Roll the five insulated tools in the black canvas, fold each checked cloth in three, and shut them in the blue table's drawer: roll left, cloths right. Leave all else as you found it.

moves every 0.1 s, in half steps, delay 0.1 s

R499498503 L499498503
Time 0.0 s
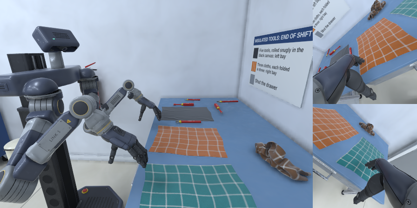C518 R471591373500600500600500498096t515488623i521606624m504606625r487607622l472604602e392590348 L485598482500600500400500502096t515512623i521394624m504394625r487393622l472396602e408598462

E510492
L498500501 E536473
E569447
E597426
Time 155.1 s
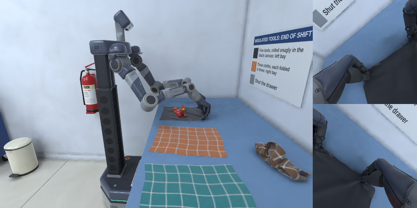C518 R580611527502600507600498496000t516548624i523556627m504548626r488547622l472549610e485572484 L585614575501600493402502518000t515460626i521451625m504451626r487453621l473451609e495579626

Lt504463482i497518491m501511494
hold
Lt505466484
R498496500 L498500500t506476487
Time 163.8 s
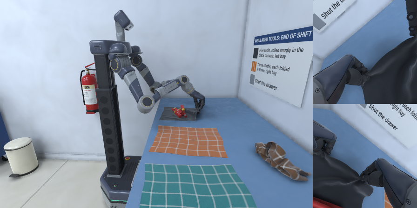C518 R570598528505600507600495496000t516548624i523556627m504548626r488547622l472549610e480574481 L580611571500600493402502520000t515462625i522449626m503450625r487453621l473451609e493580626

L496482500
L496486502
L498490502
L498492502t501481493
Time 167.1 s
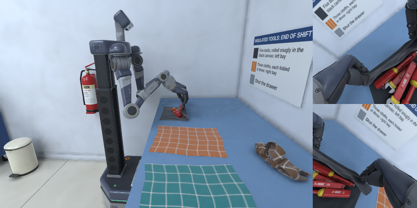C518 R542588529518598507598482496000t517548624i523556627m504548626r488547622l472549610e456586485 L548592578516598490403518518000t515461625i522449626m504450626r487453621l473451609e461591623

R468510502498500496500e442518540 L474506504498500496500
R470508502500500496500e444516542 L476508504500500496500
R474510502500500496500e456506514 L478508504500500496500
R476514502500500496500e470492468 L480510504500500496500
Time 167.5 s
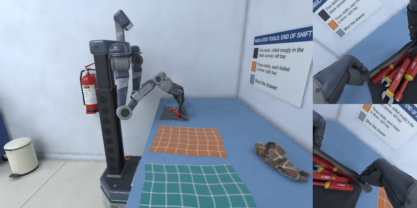C518 R536590530521597506598479496000t517548624i523556627m504548626r488547622l472549610e444590494 L543594579519598489404521517000t515461625i522449626m504450626r487453621l473451609e450592619

R476520502500500496500e478480440 L482514502500500496500
R476522500500500496500e484476436 L482518502500500496500
R478522502e490478444 L482516502500500496500
R482520502500500498500e494480454 L486514502e458488472
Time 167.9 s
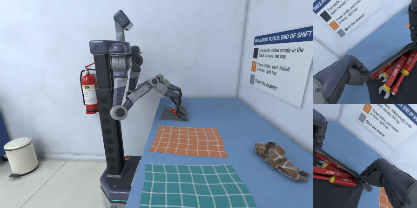C518 R531594530525597506597475496000t517548624i523556627m504548626r488547622l472549610e438587484 L539597579522597489404524517000t515461625i522449626m504450626r487453621l473451609e439591613

R488516502e496484468 L490510504500500498500e470490478
R492512500e496490482 L494506502498500498500e482494490
Re498496492 Le492498498
hold
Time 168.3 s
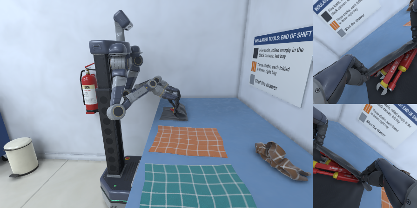C518 R529598531526596506597474496000t517548624i523557627m504548626r488547622l472549610e437583477 L537599579524596489405526517000t515461625i522449626m504450626r487453621l473451609e432589609

L498500502
hold
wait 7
R502494500 L502496502
R508490498 L506494500502500502500
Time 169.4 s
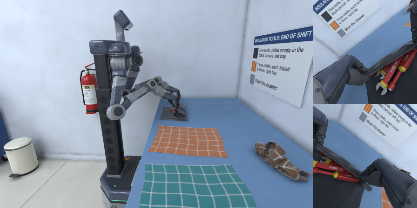C518 R529598531526596506597475496000t517548624i523557627m504548626r488547622l472549610e437583476 L537599579524596488405526517000t515461625i522449626m504450626r487453621l473451609e432588609

R516484498500500502500 L512492500
R524480498500500504500 L518488500500500504500
R528478498500500506500 L520486500500500506500
R528478498498500506500e526526570 L520486500502500506500
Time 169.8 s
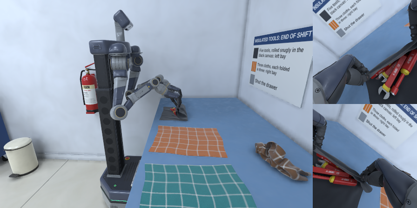C518 R533594530523597507597477496000t517548624i523557627m504548626r488547622l472549610e439586483 L541597579521597489404523517000t515461625i522449626m504450626r487453621l473451609e439591613

R528482498498500506500e538514540 L522488500502500506500
R532486496500502506500e556498496 L526490498500500506500
R536490494500502506500 L528492496500500506500
R540492494500500506500 L530496494500500508500
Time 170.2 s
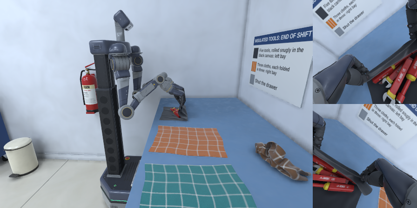C518 R540591530518598506598482496000t517548624i523557627m504548626r488547622l472549610e448589491 L546595579517598490403518517000t515461625i522449626m504450626r487453621l473451609e454592621

R542496496500500508500 L530498496502500510500
R544498496500500510500 L532500498502500510500
R542500496502500512500 L534502498502500512500
R542502496502500512500 L534502496502500512500
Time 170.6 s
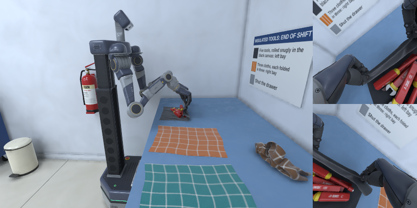C518 R549591529510599506599490497000t517548624i523557627m504548626r488547622l472549610e464583483 L553595578509599492402510517000t515461625i522449626m504450626r487453621l473451609e469590627

R542504496500502512500 L532502496502500512500
R542504496500502510500 L532502496502500512500
R540506498500500510500 L532504496502502510500
R538508498500500510500 L530506498500500510500
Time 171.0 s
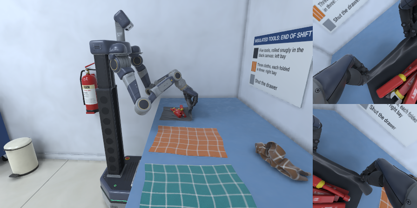C518 R559592528501600507600499496000t517549624i523557627m504548626r488547622l472549610e476577481 L561596577499600493402501518000t515461625i522449626m504450626r487453621l473451609e483585629

R536512496500500512500e538474498 L528510498500500512500
R534520496500500512500e536474500 L528516496502500512500
R534524498500500510500e532478504 L528520496502500510500
R534528498500500510500 L526522496502500510500
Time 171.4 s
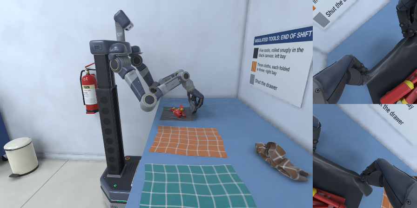C518 R567596527492599507600509496000t517549624i523557627m504548626r488547622l472549610e484571481 L567600576490599495402491518000t515461625i522449626m504450626r487453621l473451609e491581629

R530530498500500512500 L526522498502500510500
R528530498502500512500 L524524498502500510500
R526532498502500510500 L520524498502500512500
R524532498500500510500 L518526498502500512500
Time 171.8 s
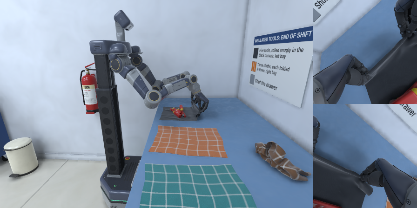C518 R574603527482598508598518496000t517549624i523557627m504548626r488547622l472549610e491567483 L573605575481598496403482518000t515461625i522449626m504450626r487453621l473451609e498577628

R520532498500500512500 L516524498502500510500
R516528500500500510500 L512522498502500508500
R510522500500500506500 L510518500502500508500
R506514498500500504500 L506512500
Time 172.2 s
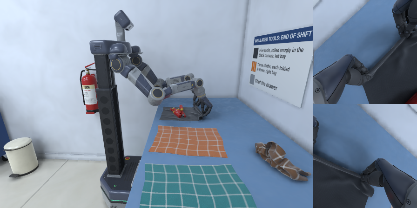C518 R578610527474596508596526497000t517549624i523557627m504548626r488547622l472549610e496564487 L576611575473596498405474517000t515461625i522449626m504450626r487453621l473451609e502574625

R502508500 L502506500500500502500
R500504500
hold
hold
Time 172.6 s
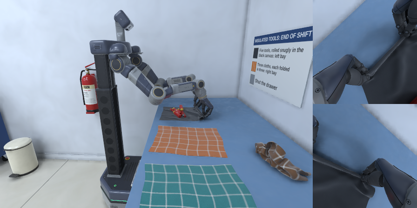C518 R579612527473596508596528497000t517549624i523557627m504548626r488547622l472549610e497564488 L577612575472596498406472517000t515461625i522449626m504450626r487453621l473451609e504572625

hold
Rt502525487i497477491m501492495r500502500l500502500 Lt501484494i498509496m500503498r500499500l499499501
Rt500508495i498490496m501502498r499507500l499507500 Lt500494497i499500499m500496499r500492501l499493501
Rt499490500i499503498m500514501r499519502l499515500 Lt500506499i499490500m500486501r499486501l499486501
Rt499480501i500507498m500518502r500513500l500516500 Lt500511499i499488499m500486500r500482501l500484500
Rt498477501i499509498m501516500r501507499 Lt500512500i499488499r501489500l500490499
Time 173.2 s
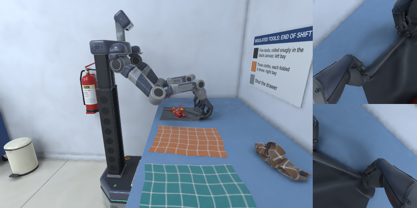C518 R579612527473596508596527497000t517548623i522559627m504552625r487556622l471556610e497564488 L577612575472596498405472517001t515461624i521445626m504444625r487445622l472443610e504572625

Rt499486500i500507499m501507499r500504499 Li500494499r501495499l501495499
Rt500496500i500502500m501501499l501502500 Lt500502501
Rm500499500 Li500500501
Rr500501500
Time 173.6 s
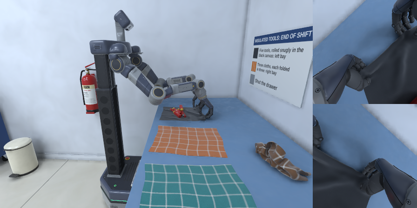C518 R579612527473596508596527497025t515527624i521566625m504567625r487565622l472567610e497564488 L577612575472596498405472517023t515472624i521434625m503435625r488434622l473433609e504572625

Rt500501500m500499500
hold
hold
R500494500m500501500r500501500l500501500 L500494500500500498500t500501500m501499500r500499500l500499500e506494506
R502488500500500498500t500498500i500502500m500503500r500503500l500503500 L502490500t500503500i500498500m501497500r500497500l500497500
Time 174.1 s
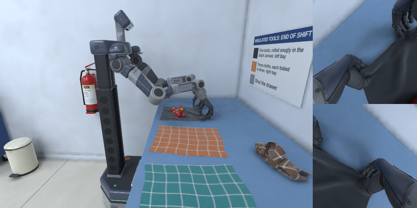C518 R579612527473596508596527497023t515528624i521566625m504566625r487566622l473568610e497564488 L577612575472596498405472517022t515472625i521434626m504435625r488434621l473433609e504572625

R502482500500500494500 L504484502498500496500
R502478500500500492500t500496500i500504500m500504500r500503500l500504500 L502478500498500492500i500497500m500498500r500498500l500497500
R500474500500500492500t500496500i500504500r500503500 L500472500498500490500t500503500i500496500m500497500r500497500l500496500
R498468500498500490500t500496500i500504500m500503500r500503500l500503500 L498468500498500488500i500497500l500497500
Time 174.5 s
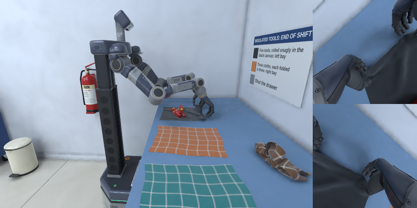C518 R580608527477597508597523497030t515525624i521569625m504570625r487570622l473572610e496564488 L578608574476597497404477518028t515475625i521432626m504432626r488431622l473429609e504572626

R492466498498500486500t500496500i500504500m500504500r500504500l500504500 L492466500498500486500t500505500i500495500m500495500r500495500l499496500
R484466494500500484500t500496500i500503500e478510478 L484466498498500486500t500503500i500498500m500498500r500498500l499498500
R478466490500500482500t500495500i500504500m500504500r500505500l500505500e472514476 L476468496498500484500t500506500i500495500m500495500r500495500l500495500
R472468490500500482500m500503500e468520478 L472468496498500484500t500503500i500498500m500498500r500498500l500498500
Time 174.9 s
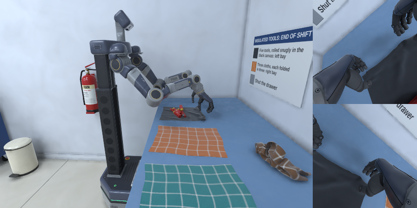C518 R579601526488599507599512496039t515520624i521574625m504574625r487574622l472576610e493565484 L577601574487599495402488518037t515479625i521427626m504427626r488427622l472425609e501574628

R470472490500500486500t500496500i500504500m500504500r500504500l500504500 L472472498498500486500t500505500i500495500m500495500r500495500l500495500
R472476490500500490500t500497500i500503500m500503500r500503500 L472476498498500488500t500502500i500498500m500498500r500498500l500498500
R478484492500500492500t500497500i500503500m500503500l500502500 L478482498498500492500t500504500i500497500m500496500r500496500l500496500
R484490496500500494500 L484488498498500494500r500498500l500498500
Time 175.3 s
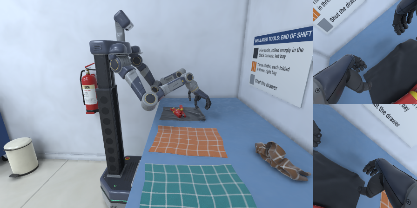C518 R573595523498600507600502496048t515515624i521578625m504578625r487579622l472581610e486570480 L571595573497600494402498518046t515484625i521423626m504423626r488422622l473420609e495578629

R492494498
hold
hold
L498498502
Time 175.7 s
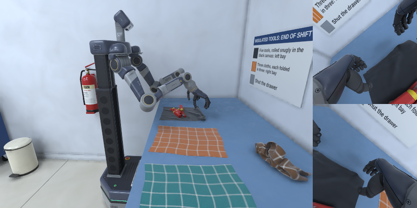C518 R572594523500600507600500496050t514514624i521579625m504580625r487579622l472581610e484571479 L570594573499600493402500518050t515486625i521421626m504420626r488420622l473418609e494579629

B499500500
B492500500
B478501499
B463501499
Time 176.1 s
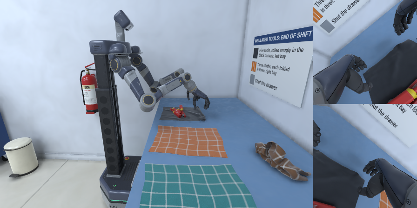C518 R571595523500600507600501496050t514514624i521579625m504580625r487579622l472581610e482571480 L569595573498600493402500518050t515486625i521421626m504420626r488420622l473418609e492579629

B452501499
R488492502 B445501499
B445502498
B450502498
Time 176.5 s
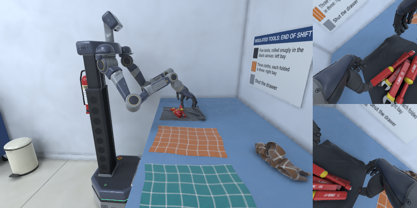C518 R547594525500600507600500496050t514514624i521579625m504580625r487579622l472581610e462571482 L545594576499600493402500518050t515486625i521421626m504420626r488420622l473418609e473580632

B460501499
B473500500
B488500500
hold
